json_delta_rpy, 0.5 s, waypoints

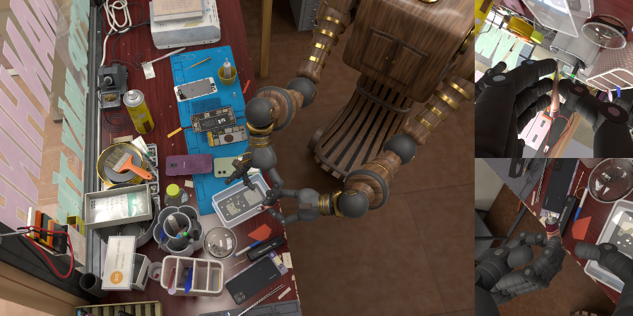R 762 -72 234, 48 39 -78, 5 -91 -42, 40, tips 0 -30 129, 23 103 129, 0 28 131, -23 102 129. L 755 -37 173, 43 -80 -42, 70 58 -41, 2, tips 0 12 145, 23 -6 147, 0 -7 147, -23 -9 147. Camera 1149 166 1317, -36 -29 -89, -60 80 -2

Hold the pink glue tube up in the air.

{"right": {"position": {"x": -1.9, "y": -1.1, "z": 0.2}, "rotation": {"roll": 0.0, "pitch": 0.0, "yaw": -0.1}, "grip": 1.00, "thumb": {"thumb_x": 0.0, "thumb_y": -43.8, "thumb_z": 15.6}, "index": {"index_x": 0.0, "index_y": 0.0, "index_z": 0.2}, "middle": {"middle_x": 0.0, "middle_y": 41.8, "middle_z": 16.3}, "ring": {"ring_x": 0.0, "ring_y": 0.1, "ring_z": -0.1}}, "left": {"position": {"x": -1.4, "y": -1.1, "z": 0.5}, "rotation": {"roll": 0.0, "pitch": 0.0, "yaw": 0.1}, "grip": 0.00, "thumb": {"thumb_x": 0.0, "thumb_y": -7.2, "thumb_z": -3.2}, "index": {"index_x": 0.0, "index_y": 3.6, "index_z": -1.4}, "middle": {"middle_x": 0.0, "middle_y": 4.3, "middle_z": -1.5}, "ring": {"ring_x": 0.0, "ring_y": 4.5, "ring_z": -1.8}}}
